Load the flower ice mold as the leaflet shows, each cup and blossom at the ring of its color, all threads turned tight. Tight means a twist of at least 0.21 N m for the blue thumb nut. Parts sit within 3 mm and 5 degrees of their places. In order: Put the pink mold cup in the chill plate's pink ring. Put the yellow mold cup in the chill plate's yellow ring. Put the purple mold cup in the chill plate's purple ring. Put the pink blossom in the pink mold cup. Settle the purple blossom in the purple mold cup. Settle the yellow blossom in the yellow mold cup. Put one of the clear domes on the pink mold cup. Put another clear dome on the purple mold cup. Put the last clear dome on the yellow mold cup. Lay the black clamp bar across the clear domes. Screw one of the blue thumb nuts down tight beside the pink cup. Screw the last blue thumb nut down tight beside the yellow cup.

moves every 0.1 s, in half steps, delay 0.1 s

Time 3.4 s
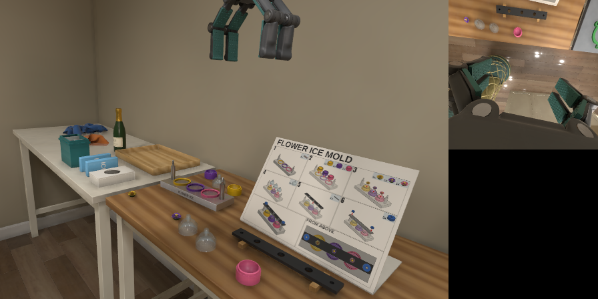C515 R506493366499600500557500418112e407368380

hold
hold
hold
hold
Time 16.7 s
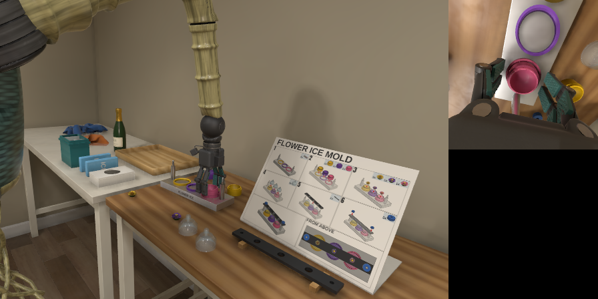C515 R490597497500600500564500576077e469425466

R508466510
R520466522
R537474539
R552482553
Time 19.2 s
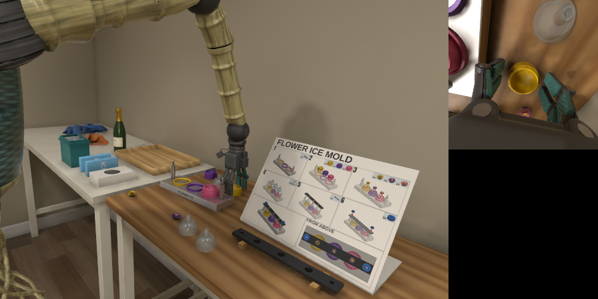C515 R513606518500600500564500576077e478444470

hold
hold
R500500500500500500473
hold
hold
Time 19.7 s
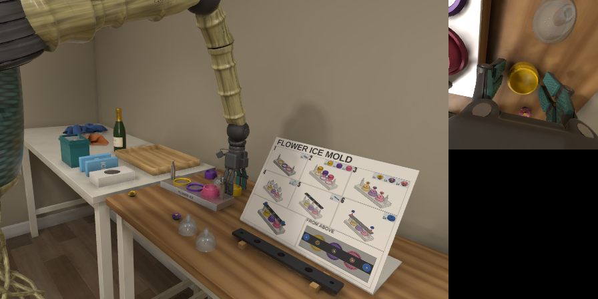C515 R513606518500600500564500576056e478444470

hold
R500496500
R500484500500500500492
R497470501
R485458502
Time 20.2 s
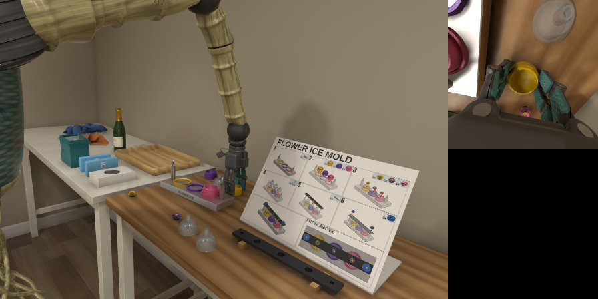C515 R513604518500600500564500576056e478441469

R470452503
R446450507
R423456506
R407464506
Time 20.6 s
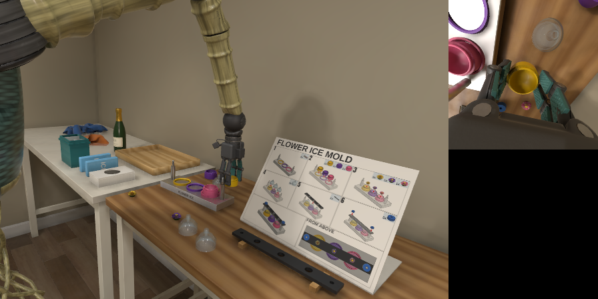C515 R505594519500600501564499576056e470431469

R397472507e426460520
R393476506
R395478506499498502500
R402478505
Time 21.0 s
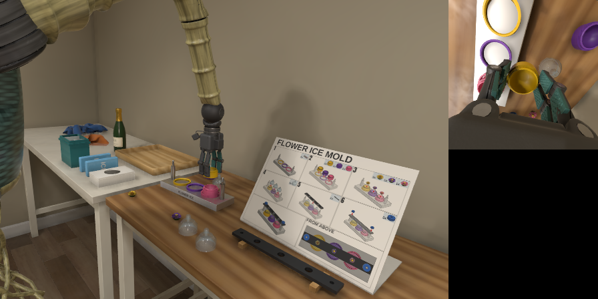C515 R483588520501600500564499577056e454422473

R412482504
R423492506
R436504505
R453516504
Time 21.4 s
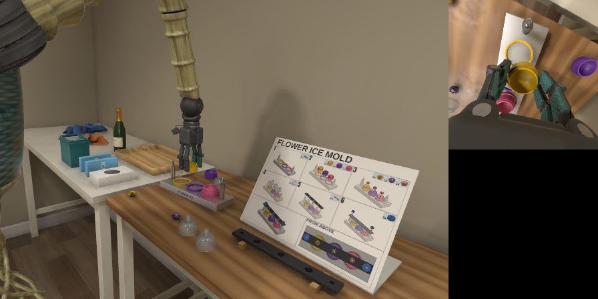C515 R467585521500600500564500577056e445419475

R473522502
R488520500
R496514500
hold
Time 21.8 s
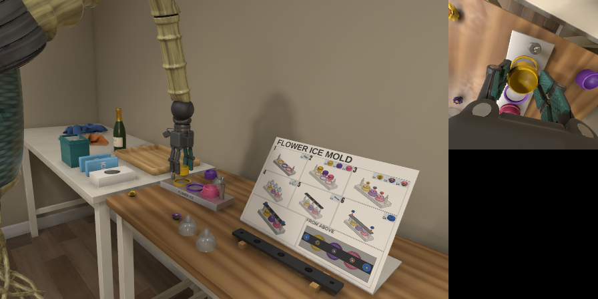C515 R460590522500600500564500577056e441422478

hold
hold
R500500500
R500502500
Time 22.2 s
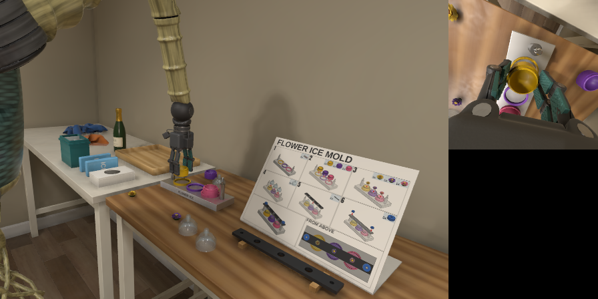C515 R459590522500600500564500577056e441422478

R502510501
R504520500
R504526500
R503526499
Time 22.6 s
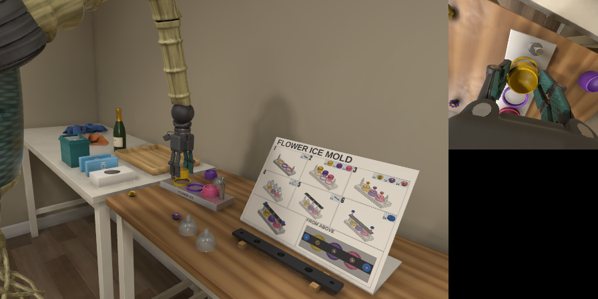C515 R460594522500600500564500577056e443425479

R500522500
R498518499
R498516499
R500512500
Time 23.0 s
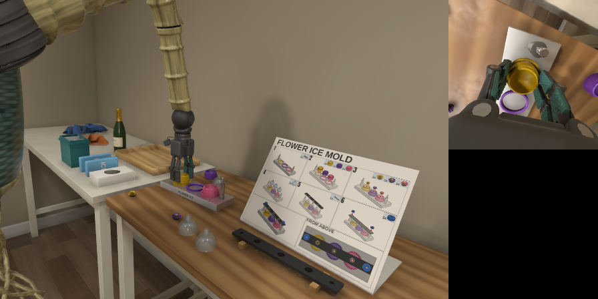C515 R460598522500600500564500577056e443429481

R500508500
R500504500
hold
hold
